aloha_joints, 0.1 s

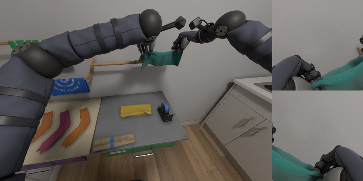R joints 108 52 -80 92 78 -56 40, 653 -211 1259, 37 28 -89, 90 13 41, 2, tips 16 41 123, 21 58 125, 4 56 125, -12 58 121, -28 54 109. L joints 113 8 -83 83 52 -82 86, 632 -72 1259, 43 -17 -89, -90 -13 -41, 1, tips 17 -42 122, 21 -59 125, 4 -56 124, -12 -58 121, -27 -55 109. Torso joints 683. Base. Head 0 39. Camera 136 0 1406, 78 0 -63, 0 -100 0
[1.968, 0.147, -1.451, 1.444, 0.907, -1.434, 1.492, 0.01, 0.017, -0.042, 0.122, 0.021, -0.059, 0.125, 0.004, -0.056, 0.124, -0.012, -0.058, 0.121, -0.027, -0.055, 0.109, 1.892, 0.914, -1.393, 1.614, 1.353, -0.982, 0.694, 0.02, 0.016, 0.041, 0.123, 0.021, 0.058, 0.125, 0.004, 0.056, 0.125, -0.012, 0.058, 0.121, -0.028, 0.054, 0.109, 0.683, 0.000, 0.000, 0.000, -0.001, 0.681]

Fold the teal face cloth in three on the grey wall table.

[1.968, 0.164, -1.438, 1.528, 0.916, -1.491, 1.536, 0.00, 0.017, -0.055, 0.117, 0.020, -0.047, 0.121, 0.004, -0.053, 0.123, -0.012, -0.058, 0.121, -0.028, -0.055, 0.109, 1.895, 0.965, -1.382, 1.705, 1.353, -1.016, 0.739, 0.00, 0.017, 0.057, 0.116, 0.020, 0.048, 0.121, 0.004, 0.052, 0.122, -0.012, 0.059, 0.121, -0.028, 0.054, 0.109, 0.683, 0.000, 0.000, 0.000, -0.002, 0.681]
